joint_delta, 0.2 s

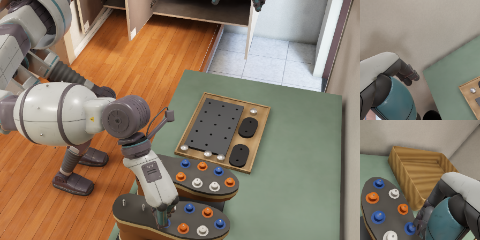R joints -26 99 74 82 64 -76 51, 730 -784 204, 1 0 -100, 65 -76 1, 0, tips 30 55 100, 26 60 154, 8 54 93. L joints 142 27 -75 100 72 -98 70, 760 -25 347, 0 0 -100, -100 0 0, 119, tips 22 14 152, 30 -130 154, 6 -130 154. Torso joints 269. Base. Camera 922 -1331 1052, -19 70 -69, 97 26 0

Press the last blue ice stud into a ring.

R493497491503500512506500t500500500i500499500m500500501 L500499500500500500500500 B500500500
